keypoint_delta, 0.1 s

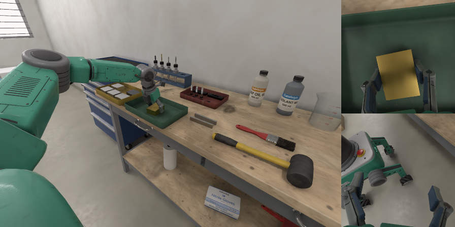R 336 821 -162, -42 71 56, 90 38 20, 116. L -79 389 716, 17 95 26, 83 0 -55, 59. Base. Head 41 30. Camera 1308, 0 50 86, 100 0 0

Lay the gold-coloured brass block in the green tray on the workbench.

R500500500 L500501500523500487477500515 E499500
